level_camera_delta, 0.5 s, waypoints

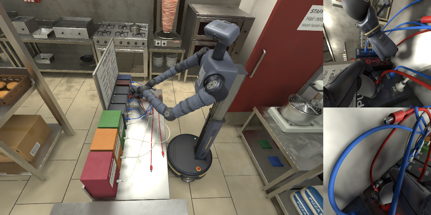R -207 966 1148, -85 41 34, -10 50 -86, 3, tips 17 34 124, 16 58 126, 7 45 63, -10 43 56, -22 42 51. L -218 881 1035, -68 73 -2, 3 0 -100, 2, tips 20 -35 123, 16 -59 125, 6 -45 63, -10 -43 56, -22 -42 51. Base. Camera 1002, 4 70 72, 100 -6 0

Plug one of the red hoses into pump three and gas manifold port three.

R509497501500501487497t501531486i505469484m500499501r500500500l500500500 L500501500500499500498t507462478i508536480m500500501r500500500l500500500 B500500500
